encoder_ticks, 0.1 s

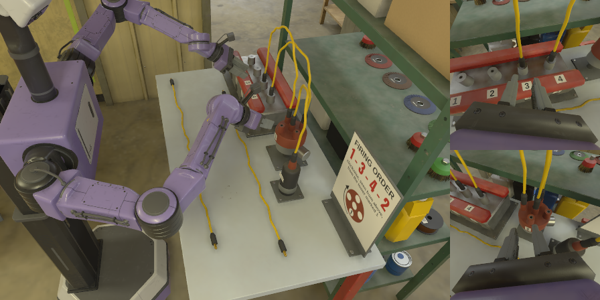R joints 91 29 96 92 39 66 14, 657 -4 196, 69 35 -63, 57 -81 17, 30. L joints 132 62 42 106 51 40 33, 649 317 169, 80 -7 -60, -23 -96 -19, 30. Torso joints 729. Base. Camera 416 -791 935, 10 68 -73, 99 -14 1
3078,2379,3141,3097,2496,2798,2210,30,3546,2755,2523,3259,2624,2505,2426,30,729,0,0,2048

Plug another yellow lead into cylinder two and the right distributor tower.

3117,2421,3113,3087,2629,2852,2008,30,3639,2740,2484,3255,2843,2593,2114,30,729,0,0,2048
